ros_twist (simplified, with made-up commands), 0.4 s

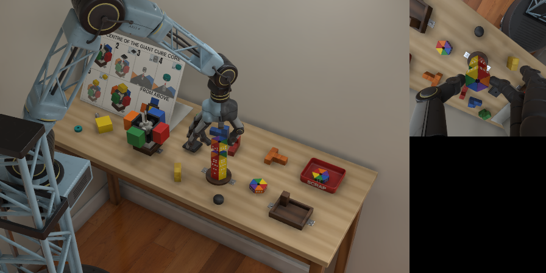R 434 -453 169, 0 0 -100, -31 95 0, 50, tips 0 -38 176, 30 98 175, 0 35 178, -30 98 175. Camera -988 -895 1475, 71 25 -66, 33 -94 0

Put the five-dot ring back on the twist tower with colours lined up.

twist: {linear: {x: 0.000, y: -0.002, z: -0.015}, angular: {x: 0.00, y: 0.00, z: 0.00}}
gripper: {position: 0.034}
thumb: {thumb_x: 0.000, thumb_y: 0.002, thumb_z: 0.000}
index: {index_x: 0.000, index_y: -0.004, index_z: 0.003}
middle: {middle_x: 0.000, middle_y: 0.000, middle_z: 0.000}
ring: {ring_x: 0.000, ring_y: -0.005, ring_z: 0.002}
